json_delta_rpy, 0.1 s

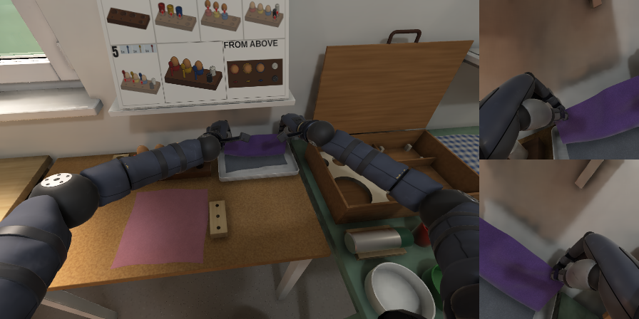R 704 -300 111, 40 7 -91, 91 4 40, 0, tips 15 46 125, 16 58 127, 7 45 63, -10 43 56, -22 42 51. L 717 -105 110, 37 -34 -87, -91 7 -41, 0, tips 16 -46 125, 16 -58 126, 6 -45 63, -10 -43 56, -22 -42 51. Base. Head -12 46. Camera 129 -17 617, 68 -14 -72, -21 -98 0

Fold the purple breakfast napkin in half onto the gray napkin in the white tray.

{"right": {"position": {"x": -4.2, "y": 0.5, "z": -2.5}, "rotation": {"roll": 0.1, "pitch": 0.4, "yaw": -0.2}}, "left": {"position": {"x": -4.2, "y": 0.2, "z": -2.9}, "rotation": {"roll": 0.1, "pitch": 0.4, "yaw": -0.1}}}
